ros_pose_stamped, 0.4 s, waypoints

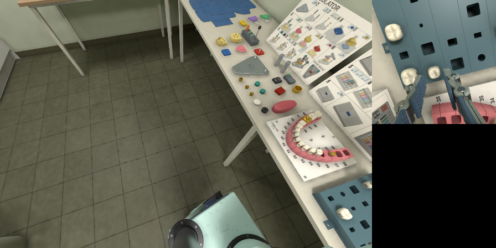R 548 -56 97, 0 0 -100, -97 23 0, 33. Base. Camera -47 192 614, 24 43 -87, 87 -49 0
pose: {position: {x: 0.5479, y: -0.0563, z: 0.0972}, orientation: {x: 0.621, y: -0.784, z: 0.000, w: 0.001}}
gripper: {position: 0.0328}
base: {forward: 0.0000, left: 0.0000, turn_left: 0.000}

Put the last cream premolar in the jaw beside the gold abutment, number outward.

pose: {position: {x: 0.5485, y: -0.0569, z: 0.0690}, orientation: {x: 0.621, y: -0.784, z: 0.000, w: 0.000}}
base: {forward: 0.0000, left: -0.0002, turn_left: 0.000}
